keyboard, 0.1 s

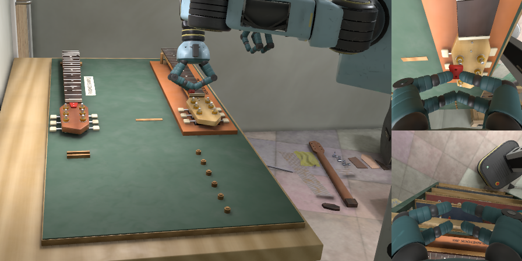R 222 472 1716, 0 100 0, 36 0 -93, 13, tips 19 -15 109, 19 15 109, -19 14 109, -19 -14 109. L 26 487 1357, 6 93 -36, 99 -1 15, 8, tips 19 11 108, 19 -13 109, -19 -6 107, -19 6 107. Base. Camera 574, 3 40 92, 100 -7 0

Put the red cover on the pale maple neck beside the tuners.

R> x1 L> d4 f3 w6 q1 x8
